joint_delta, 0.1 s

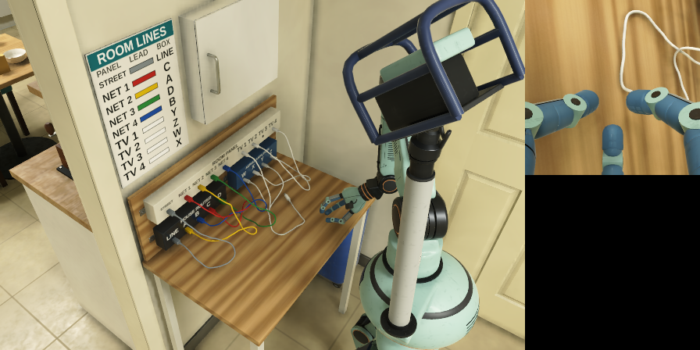R joints 52 43 140 -83 -55 55, 309 -124 67, 61 45 -65, 76 -55 34, 26, tips 0 -21 147, 18 11 146, -18 11 147. Torso joints 300. Base. Camera -186 913 1200, 46 -61 -64, -80 -60 -1

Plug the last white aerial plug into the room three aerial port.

R516488503478501511495t500505500i496498500m504497500
